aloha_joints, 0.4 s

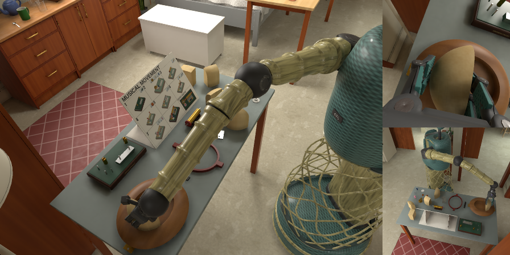R joints 106 -20 25 43 -55 -62 94, 1004 133 912, 37 -35 -86, -68 -73 1, 54. Torso joints 634. Camera 841 638 1838, -9 -68 -72, -98 20 -7
[1.858, -0.344, 0.435, 0.759, -0.966, -1.088, 1.638, 0.49, 0.634]

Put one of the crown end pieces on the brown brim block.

[1.854, -0.347, 0.432, 0.758, -0.966, -1.086, 1.639, 0.37, 0.634]
